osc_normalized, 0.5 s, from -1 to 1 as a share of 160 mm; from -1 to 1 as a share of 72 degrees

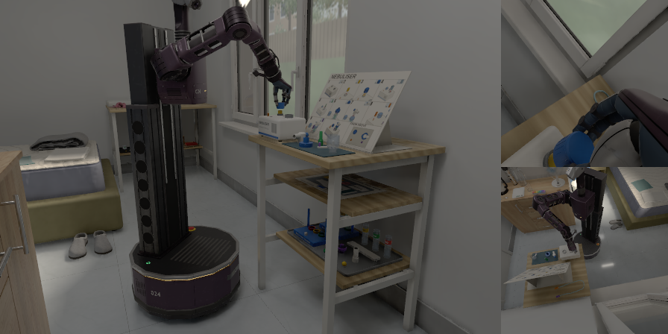R 419 176 921, 0 0 -100, 50 87 0, 27, tips 13 17 105, 20 57 106, 4 55 106, -8 35 47, -18 35 43. Base. Camera 828 -1306 1024, -34 91 -25, 94 35 -1

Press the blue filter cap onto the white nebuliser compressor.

[-0.002, -0.006, -0.140, 0.007, -0.002, 0.000, 0.71, 0.000, 0.000, 0.000, 0.000, 0.000, 0.000, 0.000, 0.000, 0.000, 0.000, 0.000, 0.000, 0.000, 0.000, 0.000, 0.000, 0.000, 0.000]
